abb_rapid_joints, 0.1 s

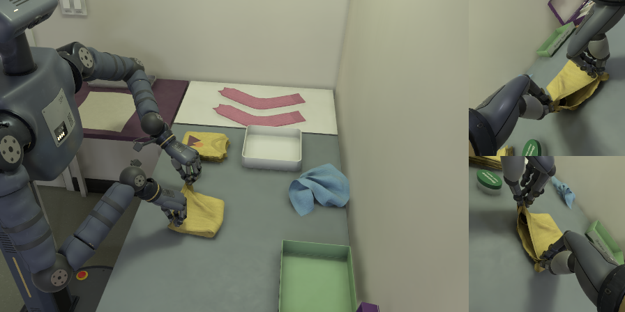R joints 16 15 -55 117 1 -82 35, 399 19 37, 0 0 -100, 91 41 0, 0, tips 15 39 125, 22 50 126, 4 47 126, -13 47 122, -27 48 109. L joints 24 61 -62 132 5 -49 57, 421 156 74, 23 -10 -97, -87 42 -25, 0, tips 15 -38 125, 20 -50 125, 5 -48 126, -13 -47 122, -28 -48 110. Torso joints 738. Base. Camera 688 -962 1042, -8 79 -60, 99 11 1
T_ROB_R: MoveAbsJ [15.6,15.1,-55.0,117.4,0.8,-82.4,35.5], vmax, fine, tool0;
T_ROB_R: g_MoveTo 0.0;
T_ROB_R: Set_thumb [14.6,39.3,125.2];
T_ROB_R: Set_index [22.2,50.3,125.7];
T_ROB_R: Set_middle [4.1,47.3,125.8];
T_ROB_R: Set_ring [-12.7,47.3,121.9];
T_ROB_R: Set_little [-27.1,48.4,109.5];
T_ROB_L: MoveAbsJ [23.5,60.9,-62.3,131.5,5.2,-48.8,57.4], vmax, fine, tool0;
T_ROB_L: g_MoveTo 0.0;
T_ROB_L: Set_thumb [14.5,-38.1,125.1];
T_ROB_L: Set_index [19.7,-49.6,125.3];
T_ROB_L: Set_middle [5.0,-48.4,126.0];
T_ROB_L: Set_ring [-13.0,-47.4,121.9];
T_ROB_L: Set_little [-28.0,-48.4,109.5];
Set_torso [738.4];
Set_base [0.0,0.0,0.0];

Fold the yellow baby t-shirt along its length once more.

T_ROB_R: MoveAbsJ [16.3,15.5,-54.8,118.0,1.7,-82.5,34.6], vmax, fine, tool0;
T_ROB_R: Set_thumb [16.9,62.6,115.9];
T_ROB_R: Set_index [19.8,37.5,120.7];
T_ROB_R: Set_middle [4.7,41.1,122.7];
T_ROB_R: Set_ring [-12.7,47.2,122.0];
T_ROB_R: Set_little [-27.0,48.4,109.5];
T_ROB_L: MoveAbsJ [25.6,60.4,-63.0,131.3,8.5,-50.2,55.3], vmax, fine, tool0;
T_ROB_L: g_MoveTo 0.2;
T_ROB_L: Set_thumb [17.0,-61.4,115.5];
T_ROB_L: Set_index [19.4,-35.8,119.5];
T_ROB_L: Set_middle [4.6,-41.6,122.3];
Set_base [0.2,0.0,0.0];
